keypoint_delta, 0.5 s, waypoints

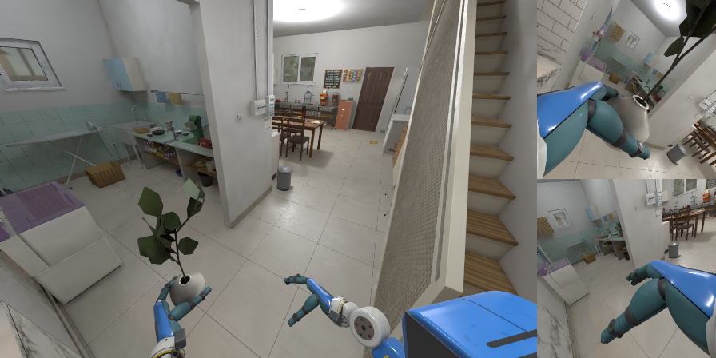R 66 603 296, -84 55 -1, -1 0 100, 96, tips 15 -12 123, 21 106 124, 4 106 125. L -220 515 290, 31 22 92, 95 1 -32, 79, tips 15 6 125, 21 -89 125, 4 -87 125. Base. Head -18 30. Camera 1747, 0 50 87, 100 0 0

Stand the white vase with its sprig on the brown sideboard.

R500500501499501500499501500 L500500501485500505514500495t502471503i499519499m501510499 B650495434 E501500
